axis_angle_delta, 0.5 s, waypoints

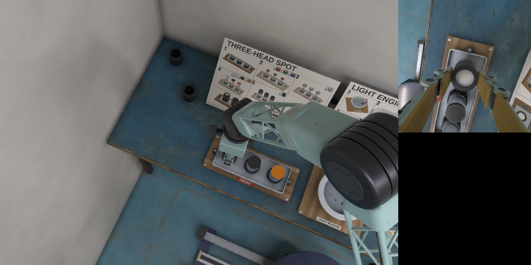R 609 -355 99, 0 0 -100, 9 -100 0, 57. Base. Camera 571 40 1412, 12 -30 -95, -92 -40 1

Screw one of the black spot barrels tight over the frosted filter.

position: 0.0 0.0 -0.2; rotation: 0.00 -0.01 -1.00 25.4; gripper: 7.2
base: 0.0 0.0 0.0
